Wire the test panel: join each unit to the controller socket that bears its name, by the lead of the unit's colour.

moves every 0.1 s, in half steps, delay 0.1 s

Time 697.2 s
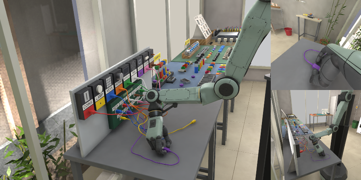C521 R521673495533593483454500411016t522531629i523580631m508552585r487550574e588600502

Rr500499505
R500496500t500502500m500501502r500499504
R500490500m500500501
R503482503500502500500m500500501
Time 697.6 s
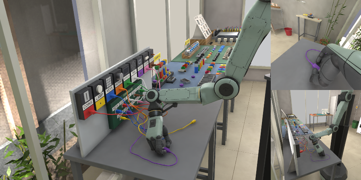C521 R521672495533593483454500411013t522534629i523579630m508552589r487548579e589600502

R506472508500506500500
R518466519499516498500
R532466536497528497500
R546472556496542495500
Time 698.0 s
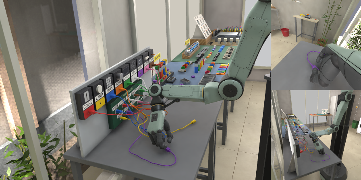C521 R523666498532593479446500416013t522534629i523579630m508552589r487548580e593601502

R558480571496552495500
R562488578496558495500
R562492578496558495500
R561494577497556497500
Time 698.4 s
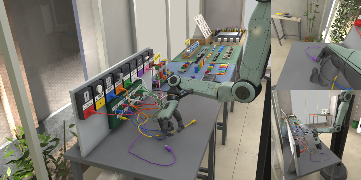C521 R537661515521591463414499449013t522534629i523579630m508552589r487548580e610604497

R559498578497556497500
R558500579497554497500
R558504579500550497500
R556508578500548497500
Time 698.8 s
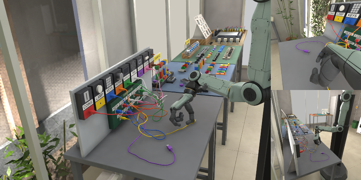C521 R549661533504590456401499488013t522534629i523579630m508552589r487548580e617605491

R555508576500548497500
R554508578500548497500
R552508576500546497500
R551510572500544497500
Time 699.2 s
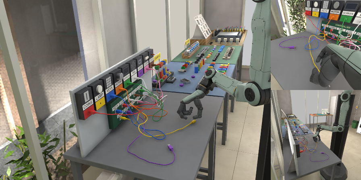C521 R559662547490589455402499520013t522534629i523579630m508552589r487548580e617605489

R544514563502538499500
R531516547502528499500
R517516527502516499500
R507512512502508499500
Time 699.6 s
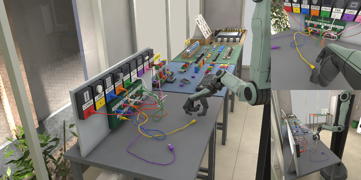C521 R567665560479589459410500545013t522534629i523579630m508552589r487548580e617605489

R504506505
hold
R500500500
hold
